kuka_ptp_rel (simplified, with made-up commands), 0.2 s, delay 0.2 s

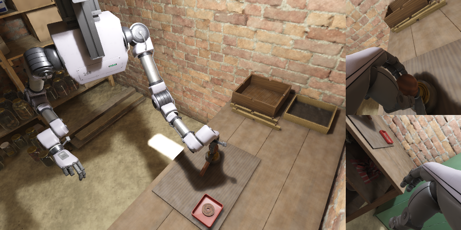R joints -46 22 132 20 -30 -24, 289 -292 138, 35 -8 -93, 82 51 26, 66, tips 15 6 125, 24 87 125, 5 87 126, -11 40 66, -27 38 59. L joints 28 0 58 -30 -108 125, 488 375 106, 1 1 -100, 62 -78 0, 42, tips 15 -18 124, 23 -75 125, 5 -76 125, -12 -42 56, -28 -40 51. Torso joints 785. Base. Camera 1032 -110 982, -67 33 -66, 49 87 -8

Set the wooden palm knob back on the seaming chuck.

R: PTP_REL {A1 -0.07, A2 0.04, A3 0.01, A4 -0.03, A5 0.05, A6 0.05}
R: GRIP(66.3)
L: PTP_REL {A1 -2.16, A2 -0.33, A3 2.95, A4 -2.19, A5 2.64, A6 -6.66}
L: GRIP(27.1)
